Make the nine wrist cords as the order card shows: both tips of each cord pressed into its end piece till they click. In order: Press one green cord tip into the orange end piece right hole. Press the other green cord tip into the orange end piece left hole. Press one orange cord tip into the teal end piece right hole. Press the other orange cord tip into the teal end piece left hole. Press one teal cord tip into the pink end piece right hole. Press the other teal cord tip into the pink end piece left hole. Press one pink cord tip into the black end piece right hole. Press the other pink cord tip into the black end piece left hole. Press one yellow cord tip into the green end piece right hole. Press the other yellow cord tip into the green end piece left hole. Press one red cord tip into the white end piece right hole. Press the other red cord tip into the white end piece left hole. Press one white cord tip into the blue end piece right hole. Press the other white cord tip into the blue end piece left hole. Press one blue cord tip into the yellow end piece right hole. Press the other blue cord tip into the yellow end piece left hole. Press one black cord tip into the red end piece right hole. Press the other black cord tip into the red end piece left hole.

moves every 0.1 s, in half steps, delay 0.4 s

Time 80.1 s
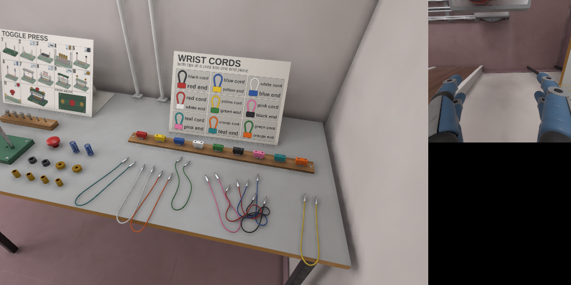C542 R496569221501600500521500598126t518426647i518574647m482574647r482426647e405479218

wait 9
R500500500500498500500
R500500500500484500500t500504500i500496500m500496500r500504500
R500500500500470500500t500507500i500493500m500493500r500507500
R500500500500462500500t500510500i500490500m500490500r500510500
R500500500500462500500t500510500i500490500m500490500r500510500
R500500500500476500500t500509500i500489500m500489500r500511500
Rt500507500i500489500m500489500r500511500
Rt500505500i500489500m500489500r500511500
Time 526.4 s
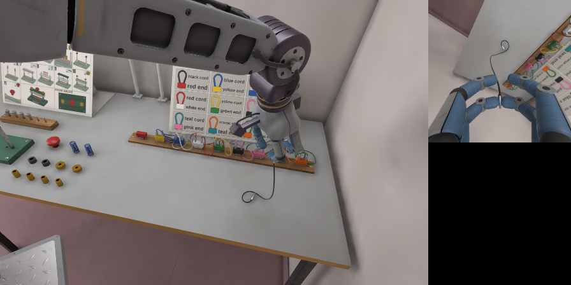C542 R541588350527593523464488592016t519489641i518522644m482509631r482491631e445512292

R492436524553570513500
R492446522554568517500
R495452517556566519500
R496454513556566521500
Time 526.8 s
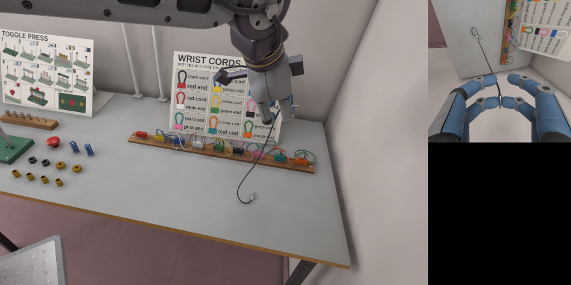C542 R539566354543584534514456589016t519489641i518522644m482509631r482491631e432506285

R497454509559566524500
R495454505561564526500
R490456500561562526500
R481460497562558528500
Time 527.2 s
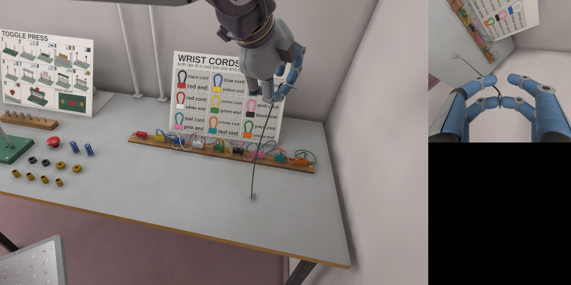C542 R538555358551575542555433550016t519489641i518522644m482509631r482491631e426505282

R469468497562556532500
R459476497563554534500
R446482495563552536500
R438488492561548536500
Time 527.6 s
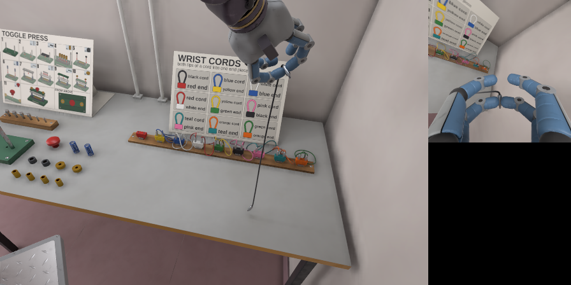C542 R536545359559565548577437492016t519489641i518522644m482509631r482491631e421504279

R427494490557540537500
R417498492548532532500
R413500491535518525500
R413500491523508514500
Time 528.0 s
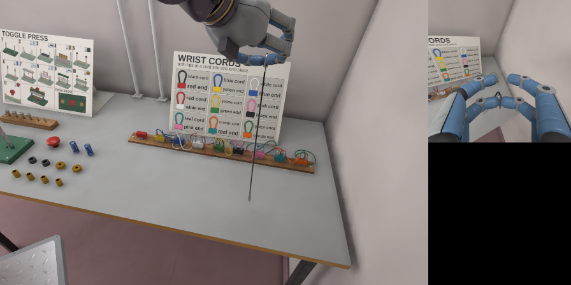C542 R528540358562558553576472441016t519489641i518522644m482509631r482491631e412503273

R413502489511498506500
R413500491504492501500
R421500491502490500500
R432500493502490500500
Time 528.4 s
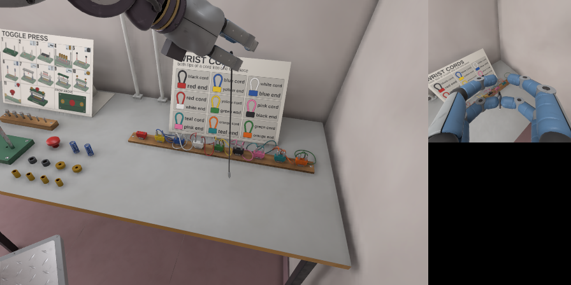C542 R511540356562553558565507425016t519489641i518522644m482509631r482491631e399504264

R444502493502490500500
R453500496502492498500
R465500496500494498500
R473500498500496500500
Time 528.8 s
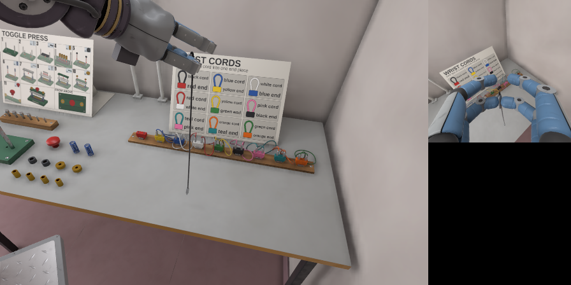C542 R494540354559551563568510428016t519489641i518522644m482509631r482491631e388507254

R487502498
hold
R500500500
hold
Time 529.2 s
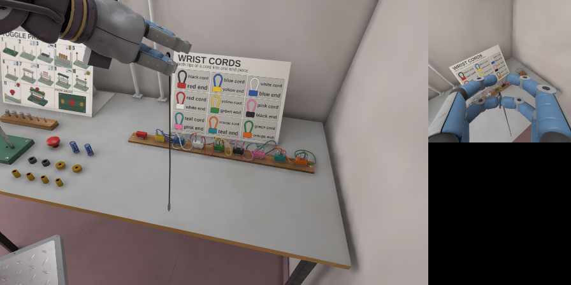C542 R485540354556549566572510431016t519489641i518522644m482509631r482491631e383509247

hold
hold
hold
R498512502504500499500
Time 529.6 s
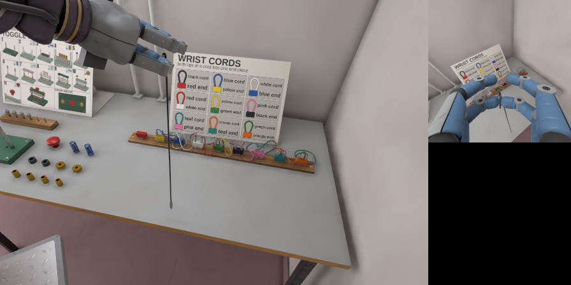C542 R484540353556550567572510432016t519489641i518522644m482509631r482491631e382510246

R495530509510502498500
R489556520518504501500
R481576534525504502500
R474576551522500496500
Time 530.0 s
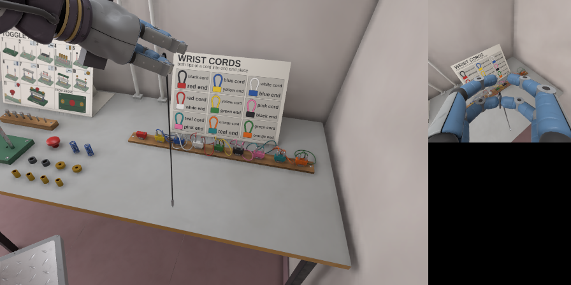C542 R484540354556549567572510432016t519489641i518522644m482509631r482491631e382510246

R465562569514492489500
R456550585514488487500
R448544598519492495500
R442538611522494498500
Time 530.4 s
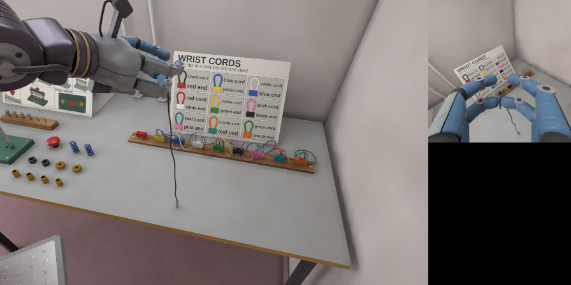C542 R482552359557541571571520432016t519489641i518522644m482509631r482491631e384510244

R439532618522496496500
R437530618523496490500
R439528618522498488500
R439530618524502486500
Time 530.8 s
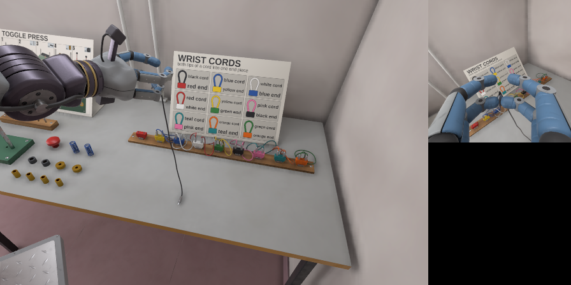C542 R473562376555529578575523438016t519489641i518522644m482509631r482491631e396506250

R439530618524504484500
R439534618525508481500
R443538615525512480500
R453562595521516478500
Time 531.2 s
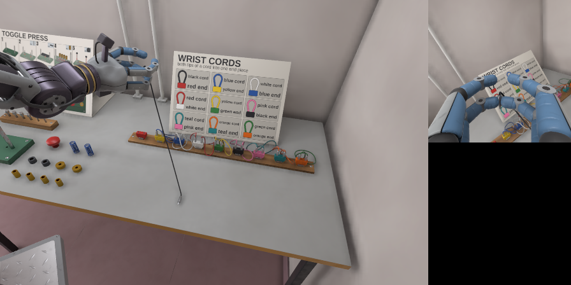C542 R461567400556513582578527443016t519489641i518522644m482509631r482491631e408503271

R473596553510518478500
R491624520499516480500
R499632504489512484500
R502634500482508489500
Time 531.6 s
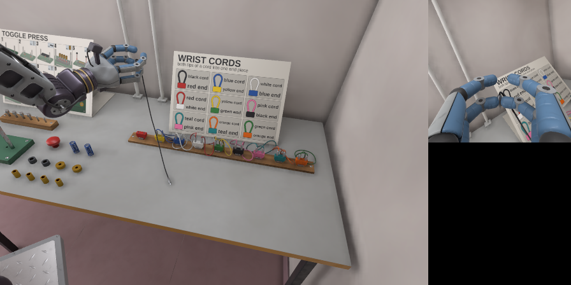C542 R449574424562493578577526442016t519489641i518522644m482509631r482491631e410508305

R499632496479504494500
R499626492477500498500
R496612487478500500500
R495588481480500501500
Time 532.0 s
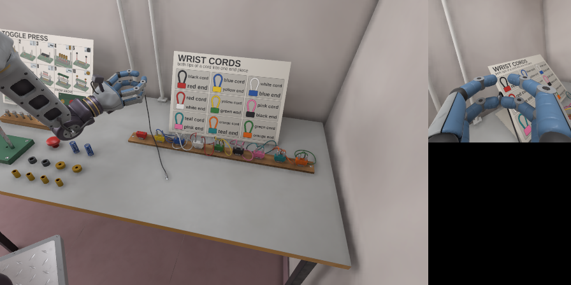C542 R447598428568486572573515434016t519489641i518522644m482509631r482491631e407523334

R493556481486498500500
R495528485490498500500
hold
R500502498
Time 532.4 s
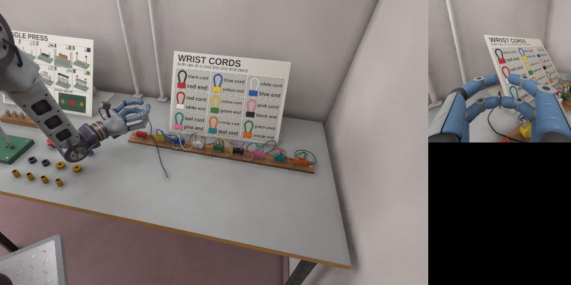C542 R446623426568496573573503432016t519489641i518522644m482509631r482491631e405535348

hold
hold
hold
hold
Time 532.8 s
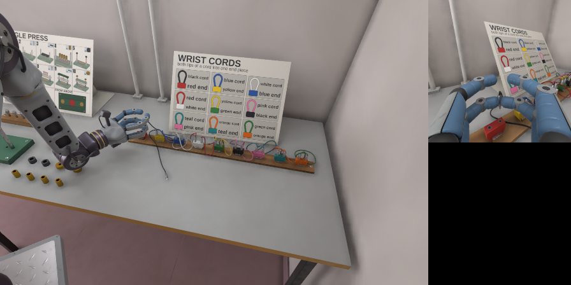C542 R445629424568500574574499432016t519489641i518522644m482509631r482491631e405538351

hold
hold
hold
hold
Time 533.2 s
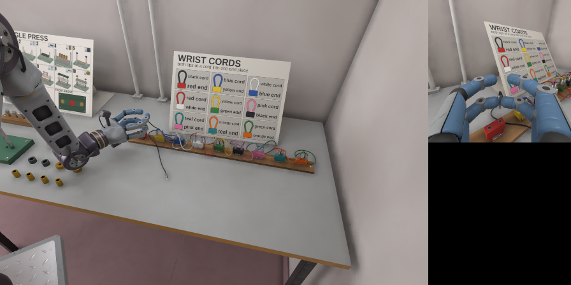C542 R445629424568500574574499432016t519489641i518522644m482509631r482491631e405538350

R497512496502500502500
R497522494
R497528494
R498522498
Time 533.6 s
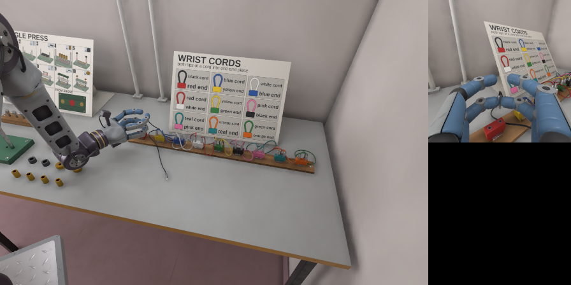C542 R445629424568500574574499432016t519489641i518522644m482509631r482491631e405538350

R498520500
R500516500
R500514500
R500512500
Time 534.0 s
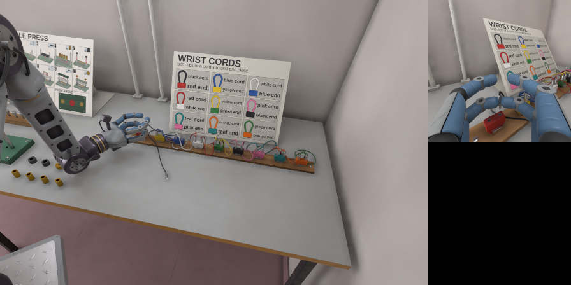C542 R445633423568500574574500432016t519489641i518522644m482509631r482491631e404541353

R500510500
hold
hold
R500510500
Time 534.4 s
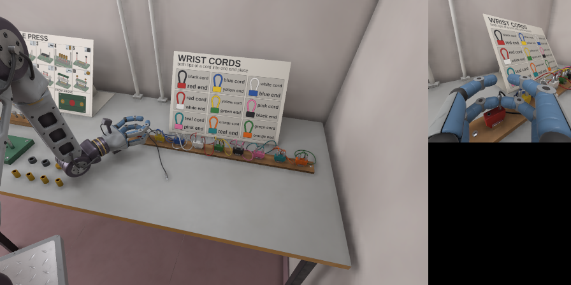C542 R445636423568500574574501432016t519489641i518522644m482509631r482491631e404544355

R500516500
R500518500
R500518500
R500514500
hold
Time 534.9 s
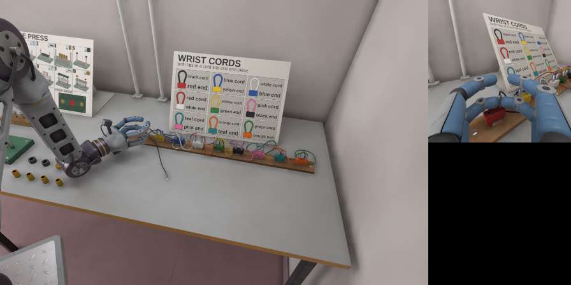C542 R445636423568500574574501432016t519489641i518522644m482509631r482491631e404544356

hold
R500504500i500501501m500482489r500517489
R500500500i500501500m500499500r500501500
Rt500499500i500500501m500500501r500500501
Ri500500501m500501500r500499500
Rt500498500i500501501m500501500
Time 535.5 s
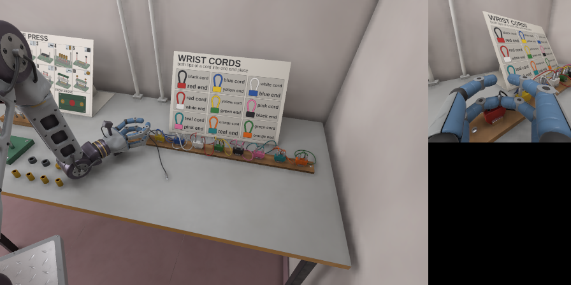C542 R445638423568500574574501432016t519489641i518522644m482509631r482491631e404546357

R500500500t500498499i500503501m500502500r500498500
R500498498t500495498i500508502m500507500r500493500
R497496494t500496494i500517501m500508499r500490499
R488496488t500496493i500519501r500493500
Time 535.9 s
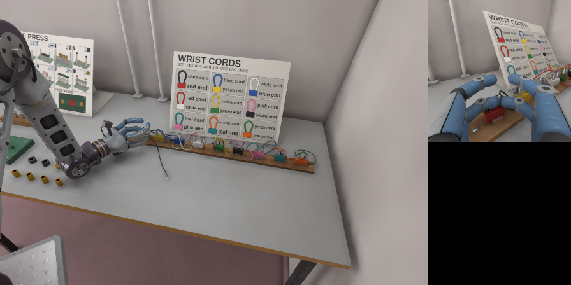C542 R445638423568500574574500432018t519488641i518523646m482510631r482490631e404545356

R480494479t500497493i500516500m500503500r500497500
R478490475t500498495
R482484477498498500500t500500497
R485472474492494503500m500499500
R493460469485490509500i500500499
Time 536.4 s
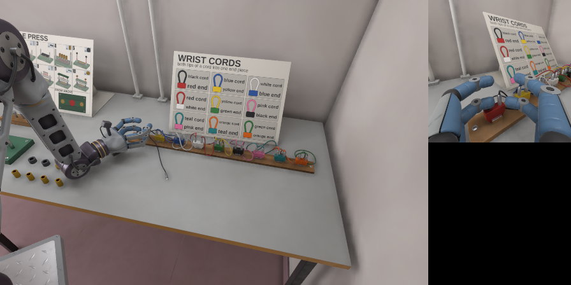C542 R444637422568500574574500432036t519484636i518536647m482517630r482483631e403545356

R505448471476486516500i500499499
R520446474467482522500i500498498
R529444477463480523500i500498498
R533446478463480521500i500497497
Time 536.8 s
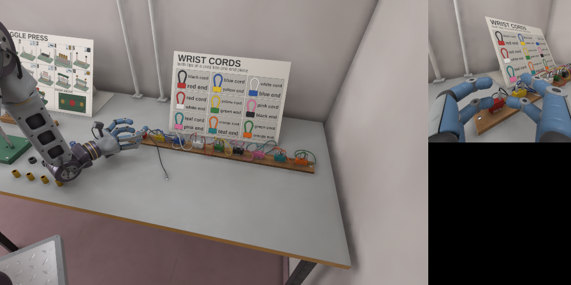C542 R440634417566502575575500434046t519482631i518545647m482518631r482482631e400540352

R535450478464478516500i500497497
R538458473464476512500i500497496
R541470465461476509500i500498496
R542478460458474505500i500498496
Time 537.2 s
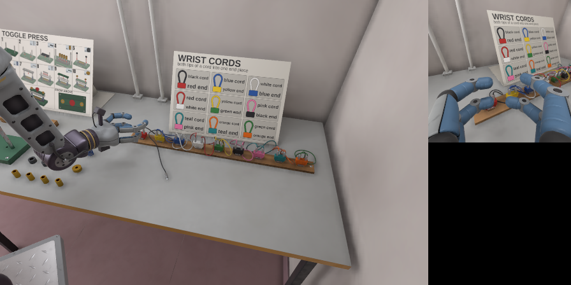C542 R442624411556525579582497443044t519483631i518543645m482517631r482482631e408520329

R541490456453468498500i500498496
R539498457452464492500i500498496
R534506460458476501500i500498496
R528508465466492512500i500498496
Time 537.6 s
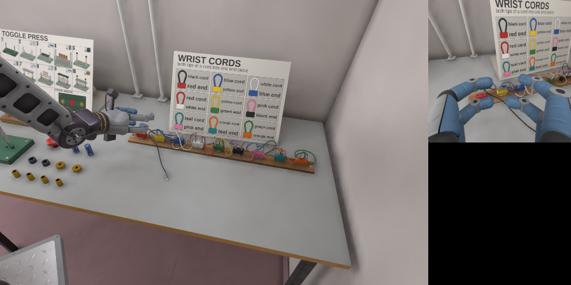C542 R450616406540549577590492458040t519483631i518539641m482517631r482482631e415508304

R526510471471500519500i500497496
R527512469462484513500i500497496
R532516462448462503500i500497497
R535516457439452498500i500498498
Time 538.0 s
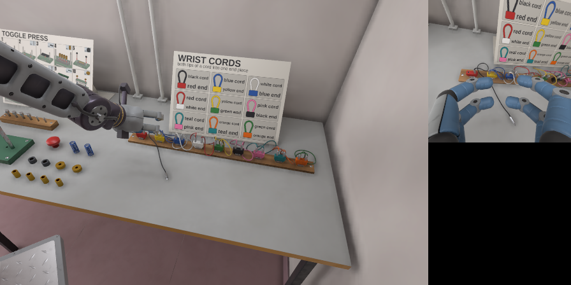C542 R457616397527571565596481482037t519483631i518536636m482517631r482482631e417505293

R537518457438456503500i500498499
R534518462440464506500i500497500
R529516467444468507500i500497500
R520512476456476505500i500497500
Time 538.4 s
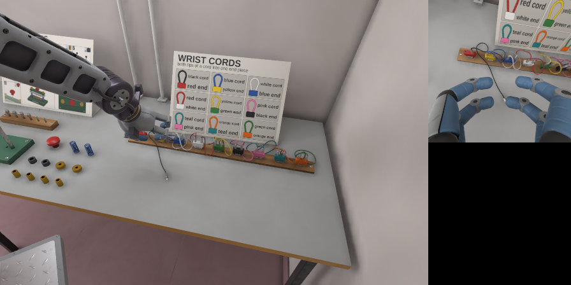C542 R462619390514588546599485498033t519483631i518532632m482517631r482482631e420506294

R513510483470484503500i500497500
R507506493484492501500i500497500
Ri500497500
Ri500497500
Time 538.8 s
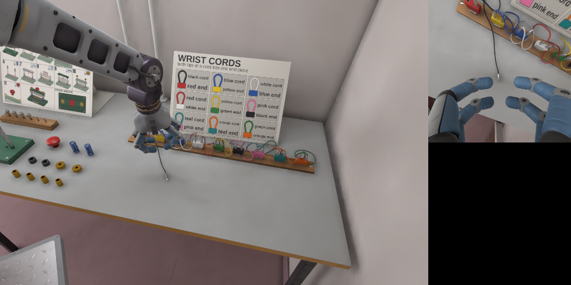C542 R468622381503600509595494530031t519483631i518530631m482517631r482482631e427510305

Ri500497500
Ri500496500
hold
Ri500497500
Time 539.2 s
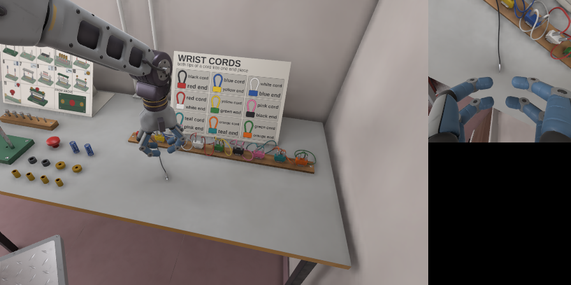C542 R470623378502600495593500538027t519483631i518526631m482517631r482482631e430513310

Ri500497500
Ri500497500
R498506500i500497500
R497518505504502499500i500497500
R496538511506504497500
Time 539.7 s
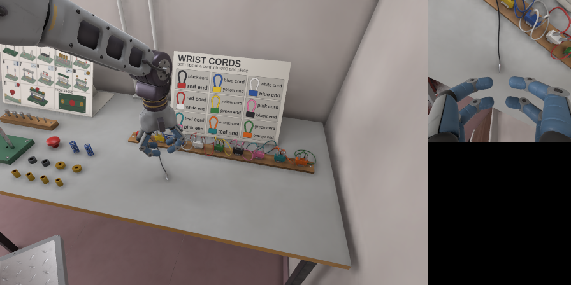C542 R470624378502600495593500538023t519483631i518521631m482517631r482482631e430513310

R493566519508506497500
R492590524506506497500
R492602524500504500500
R495592519494502503500
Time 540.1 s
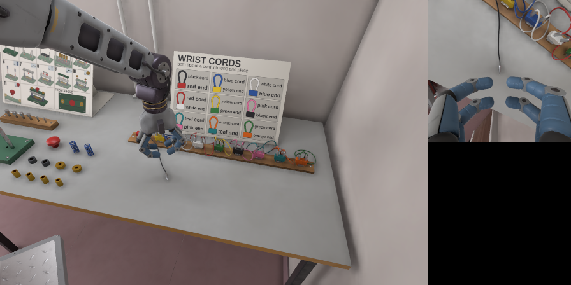C542 R470626379502600497593499537019t519483631i518518631m482517631r482482631e430513311

R498568511494500503500
R498542502496500503500
R498530500
R500526500
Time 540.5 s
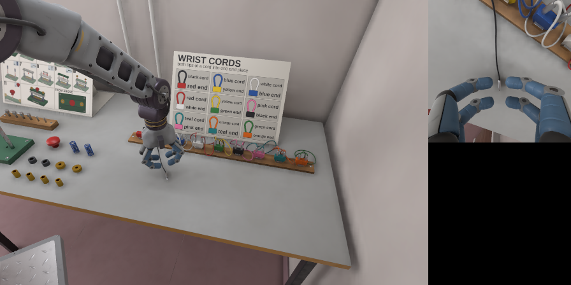C542 R468644384503600498594498534018t519483631i518517631m482517631r482482631e434518320

R500522500
R500518500
hold
hold
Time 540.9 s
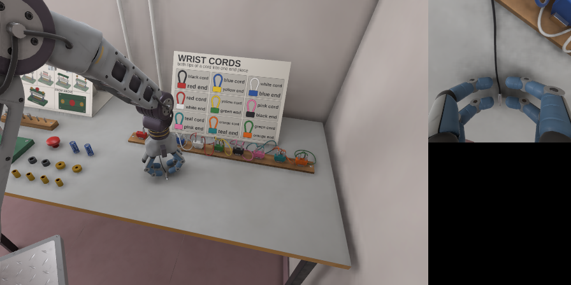C542 R468653384501600495594500533018t519483631i518517631m482517631r482482631e437523327

Rm500499500r500501500
Rt500503501i500497501m500495500r500505500
hold
Rt500503501i500497501m500495500r500505500
Rt500503501i500497501m500495500r500505500
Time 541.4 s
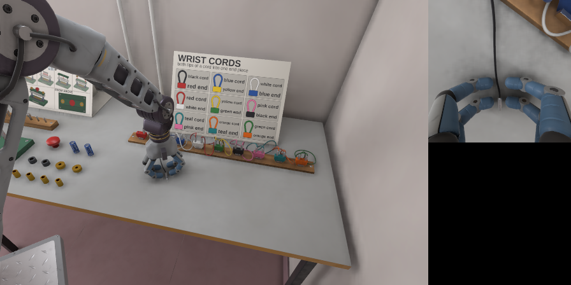C542 R468655384501600496594500534017t519483629i518517629m482517631r482482631e438524328

Ri500497501m500495500r500505500
Rt500502501i500497501m500495500r500505500
Rt500503501i500497501m500500499r500501500
Rt500503501i500497501m500500499
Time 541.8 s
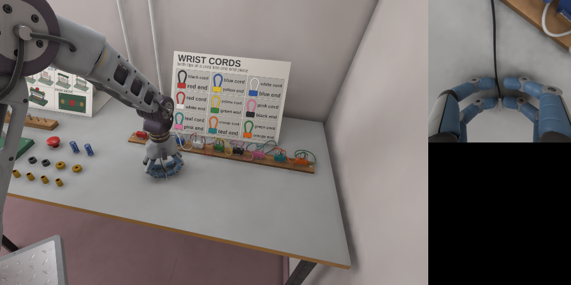C542 R468655385501600496594500534011t519486629i518514629m482512631r482487631e438524328

Rt500503501i500496501r500500499
Rt500503501
Rt500503501i500497501
Ri500497501
Rt500503501
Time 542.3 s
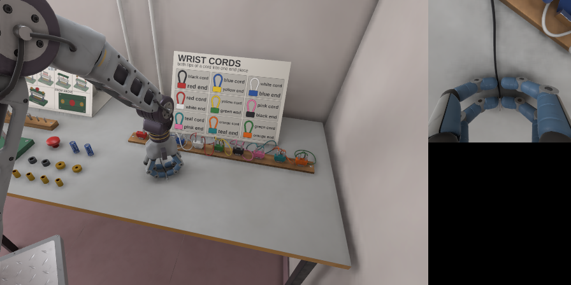C542 R468655385501600496594500534003t519490629i518510629m482510631r482490631e438524328

Ri500497501
Rt500503501i500496501
Rt500499500i500499500m500498499r500502499
Rt500502499i500496498m500495498r500505498
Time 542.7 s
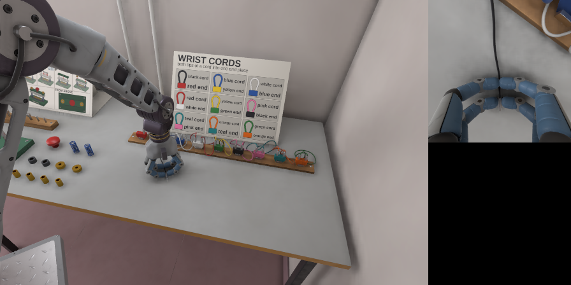C542 R468655385501600496594500534000t519493629i518507629m482510630r482489630e438524328

Ri500495497r500506497
R500504498m500495498
R500500498r500505498
R500494498
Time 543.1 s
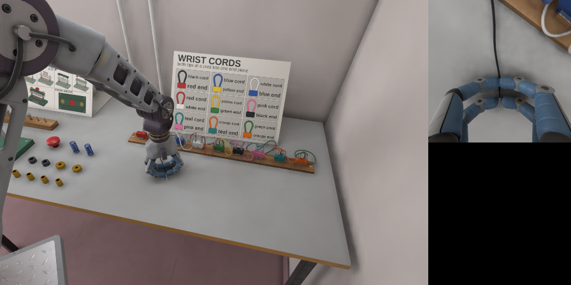C542 R468655385501600497594500534000t519494630i518507630m482510630r482490630e438524328

R500488500t500503498m500494497r500506497
Ri500494497
hold
hold
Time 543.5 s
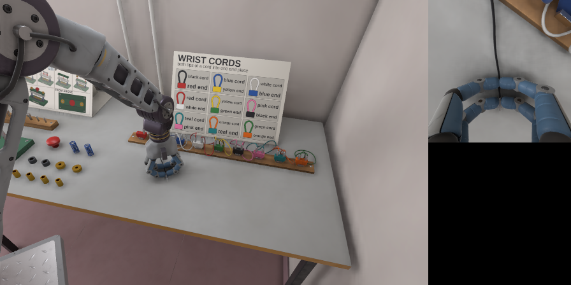C542 R468655384501600496594500533000t519494630i518507630m482509630r482491630e438524328

R500490498t500505497i500492495m500491495r500509495
R500480498t500506496i500490494m500490494r500510494
R500474500t500507496m500489494r500511494
R500472502i500489493m500488493
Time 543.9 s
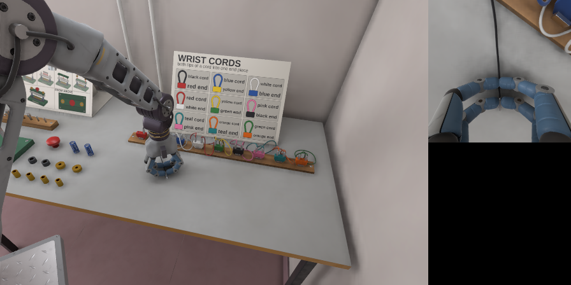C542 R468653384502600496594500534000t519493630i518506630m482509630r482491630e437524328

R500470500t500508495i500488493r500512493
R500466500i500487492m500487492r500513492
R502466500t500509494i500486491m500486491r500514491
R500466500498500500500m500485491r500515491
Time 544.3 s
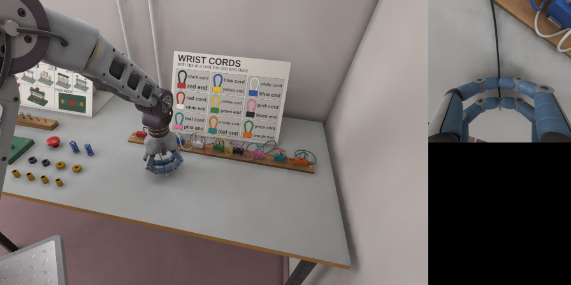C542 R468649384502600496594500534000t519494630i518506630m482509630r482491630e437522326

R500466500t500510493i500485490m500484490r500516490
R500466500
R500466500t500511492i500483489m500483489r500517489
R500468500i500483488m500482488r500518488
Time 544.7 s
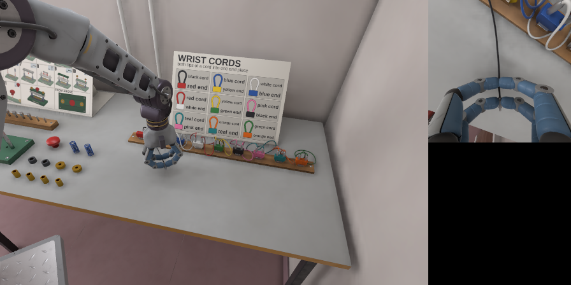C542 R468643384502600496594500534000t519494630i518506630m482509630r482491630e435520323

R500470500t500512492i500482488m500481488
R500472500t500513491i500482487m500481487r500519487
R500476502i500481486m500480486r500520486
R500480500t500514490i500480485m500479486r500521486
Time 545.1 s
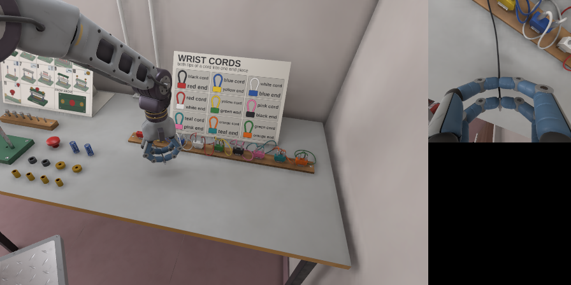C542 R468636384501600495594500534000t519494630i518506630m482509630r482491630e433518320

R500484500t500514489i500479484m500478485r500522485
R500488500m500478484r500522484
Rt500515488i500478483m500477483r500523483
Rt500516488i500477482m500476482r500524482
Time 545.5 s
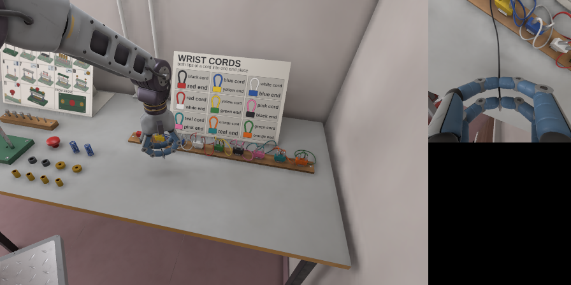C542 R468630384501600495594500534000t519494631i518506630m482509630r482491630e432516317

R500500500t500516487
Rt500517487i500476481m500475481r500525481
Rt500517486i500475480m500474480r500526480
Rt500508507i500501505
Rt500495509i500507506
Ri500507506
Rt500492504i500508505
Ri500506505
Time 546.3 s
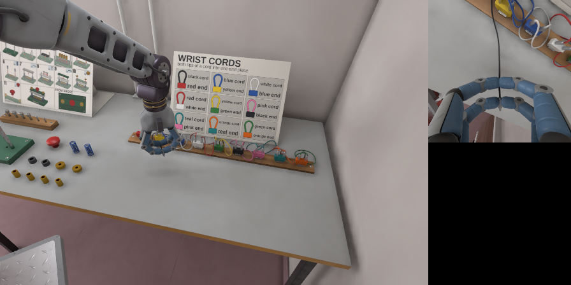C542 R468628384501600495594500534000t519495631i518506630m482509631r482491630e431515316

Ri500505504
Ri500505504
hold
hold
